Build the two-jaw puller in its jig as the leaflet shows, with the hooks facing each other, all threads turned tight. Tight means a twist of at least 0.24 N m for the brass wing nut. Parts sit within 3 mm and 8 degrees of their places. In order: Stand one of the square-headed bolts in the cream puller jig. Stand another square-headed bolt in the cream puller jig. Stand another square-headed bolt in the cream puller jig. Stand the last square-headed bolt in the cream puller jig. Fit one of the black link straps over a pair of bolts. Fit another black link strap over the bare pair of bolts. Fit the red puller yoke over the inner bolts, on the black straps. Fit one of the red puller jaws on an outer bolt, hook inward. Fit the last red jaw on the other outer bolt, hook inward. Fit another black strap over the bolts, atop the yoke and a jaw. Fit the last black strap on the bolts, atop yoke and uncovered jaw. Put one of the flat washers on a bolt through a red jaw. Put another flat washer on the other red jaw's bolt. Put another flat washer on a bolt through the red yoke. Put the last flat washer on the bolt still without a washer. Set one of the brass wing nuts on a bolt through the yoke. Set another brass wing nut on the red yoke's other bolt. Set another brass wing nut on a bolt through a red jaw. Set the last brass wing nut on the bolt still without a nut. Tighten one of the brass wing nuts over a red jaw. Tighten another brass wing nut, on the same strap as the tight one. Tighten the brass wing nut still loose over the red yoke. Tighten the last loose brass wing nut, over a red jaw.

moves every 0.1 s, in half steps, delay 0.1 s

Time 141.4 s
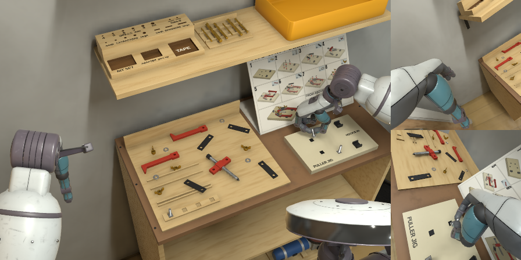C546 R601781520526596491415527545000t524544633i527568635m509555581e708736460 L414714426500600500539500408119t522514652i530370654m506370654e414725309

R500512500
R501508499
R500506500
R496506501
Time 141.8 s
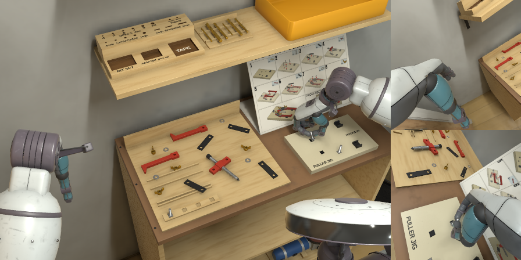C546 R602783520526596490415528545000t524544633i527568635m509555581e707737460 L414714426500600500539500408119t522514652i530370654m506370654e414725309

R491504503
R491502503
R494500503501500504500
R503500500507500516500
